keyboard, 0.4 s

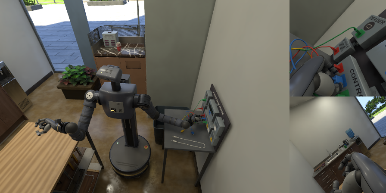R -698 692 558, -86 16 -48, -51 -23 83, 17, tips 17 24 106, 17 69 107, 6 43 74, -10 41 66, -21 39 60. L 528 1049 941, 99 16 -3, 0 -14 -99, 4, tips 12 -34 124, 15 -65 126, 7 -42 68, -10 -41 58, -21 -40 52. Base. Camera 1142, -2 63 78, 100 3 0

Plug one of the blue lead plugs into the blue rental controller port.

L> a14 r5 z10 thumb -1 25 5 index -2 -18 4 middle 0 -1 3 ring 0 0 6 little 0 1 8
